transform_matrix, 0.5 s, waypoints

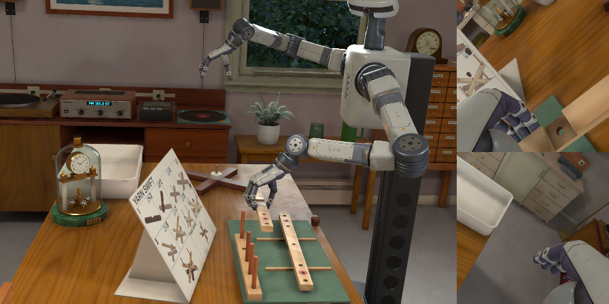R 626 -246 363, 0 0 -100, 100 0 0, 96, tips 15 -12 123, 21 106 124, 4 106 125, -13 107 122, -28 104 102. L 435 415 81, -1 6 -100, -100 -3 1, 27, tips 16 -26 124, 21 -68 125, 4 -68 125, -13 -67 121, -28 -65 109. Base. Camera 509 1983 747, 2 -95 -30, -100 -4 5
right matrix: 0.000 1.000 0.000 0.626 1.000 0.000 0.000 -0.246 0.000 0.000 -1.000 0.363; gripper: 0.096; thumb: 0.015 -0.012 0.123; index: 0.021 0.106 0.124; middle: 0.004 0.106 0.125; ring: -0.013 0.107 0.122; little: -0.028 0.104 0.102
left matrix: 0.026 -1.000 -0.007 0.435 -0.998 -0.027 0.060 0.415 -0.060 0.006 -0.998 0.081; gripper: 0.027; thumb: 0.016 -0.026 0.124; index: 0.021 -0.068 0.125; middle: 0.004 -0.068 0.125; ring: -0.013 -0.067 0.121; little: -0.028 -0.065 0.109
base: 0.000 0.000 0.000

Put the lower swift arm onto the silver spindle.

right matrix: 0.000 1.000 0.000 0.626 1.000 0.000 0.001 -0.246 0.001 0.000 -1.000 0.363
left matrix: -0.292 -0.957 -0.002 0.506 -0.956 0.292 0.018 0.230 -0.017 0.007 -1.000 0.101; gripper: 0.012; thumb: 0.016 -0.049 0.117; index: 0.021 -0.054 0.121; middle: 0.004 -0.062 0.123; ring: -0.012 -0.064 0.121
